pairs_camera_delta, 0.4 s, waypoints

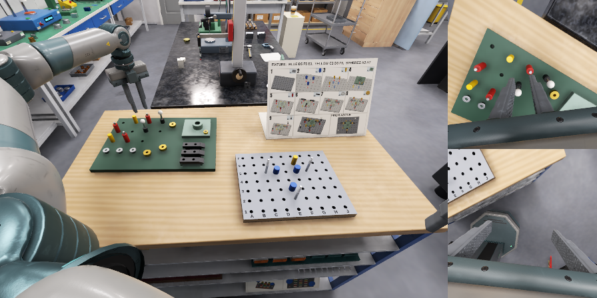R 429 156 336, 0 71 71, 86 36 -36, 128. L -338 -168 823, 1 71 70, 77 -45 45, 30. Base. Head 31 45. Camera 572, 0 -71 -71

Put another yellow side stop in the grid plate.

R: position x=+0 y=+0 z=+0 | L: position x=-48 y=+11 z=+37 rotation rx=+0.4 ry=-2.0 rz=-1.4 | base forward=+0 left=+0 turn_left=+0.0
